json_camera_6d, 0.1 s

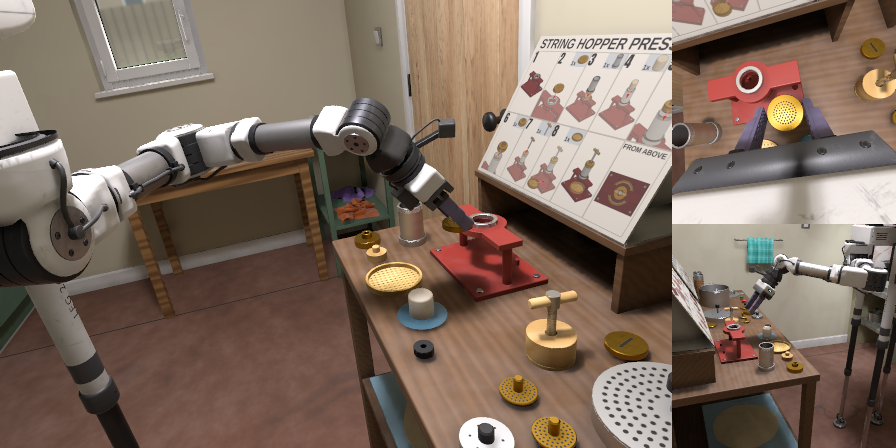R 199 -14 744, 71 57 41, 23 37 -90, 50. Base. Camera 467, -15 -91 -40
{"arm": {"position": [0.199, -0.014, 0.744], "rotation": [0.665, -0.735, -0.130, 0.230, 0.368, -0.901], "gripper": 0.050}, "base": [0.000, 0.000, 0.000]}

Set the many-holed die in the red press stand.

{"arm": {"position": [0.208, -0.042, 0.777], "rotation": [0.616, -0.788, 0.000, 0.410, 0.320, -0.854], "gripper": 0.040}, "base": [0.000, 0.000, 0.000]}
